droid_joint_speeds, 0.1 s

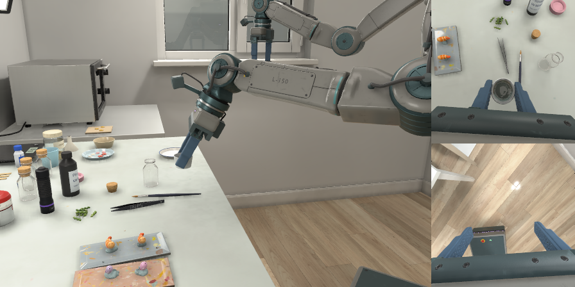R joints 48 0 68 0 -115 0, 724 -239 1025, 0 0 -100, 0 -100 0, 110. L joints -1 35 97 16 -73 -136, 528 525 854, 38 29 -87, 62 -79 1, 38. Torso joints 858. Camera 56 1110 1108, 53 -80 -28, -84 -55 0

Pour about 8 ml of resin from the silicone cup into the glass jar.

[-0.01, 0.00, 0.02, 0.00, -0.01, 0.00, 0.00, 0.57, -0.36, -0.51, -0.19, 0.01, -0.52, 0.66, 0.000]
